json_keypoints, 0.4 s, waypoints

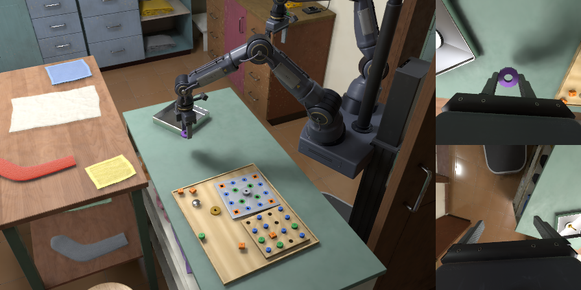R 446 -1 309, 0 0 -100, 0 100 0, 110. L 483 533 101, 0 0 -100, -93 36 0, 44. Base. Camera -536 1451 1157, 52 -57 -64, -74 -67 -1
{"right": {"points": [445.9, -0.8, 428.9, 445.7, -66.0, 309.0, 445.7, 64.0, 308.8]}, "left": {"points": [482.7, 533.1, 220.6, 453.1, 544.7, 100.5, 512.8, 521.7, 100.6]}, "base": [0.0, 0.0, 0.000]}

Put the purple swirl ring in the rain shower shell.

{"right": {"points": [445.7, -0.9, 428.9, 445.6, -66.0, 309.0, 445.6, 64.0, 308.9]}, "left": {"points": [611.0, 436.2, 218.2, 586.2, 446.1, 98.1, 636.8, 426.5, 98.3]}}
